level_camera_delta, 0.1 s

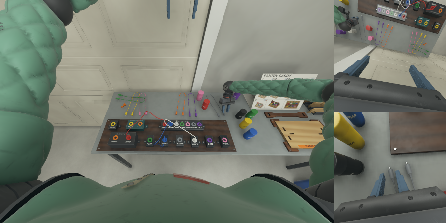R 483 778 552, 7 88 -47, -99 0 -16, 29. L 66 182 700, 0 100 0, -100 0 0, 110. Base. Head 0 54. Camera 817, 0 82 58, 100 0 0

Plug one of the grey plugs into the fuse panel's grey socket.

R499515498500504500500 L500500500 B500500500 E500500
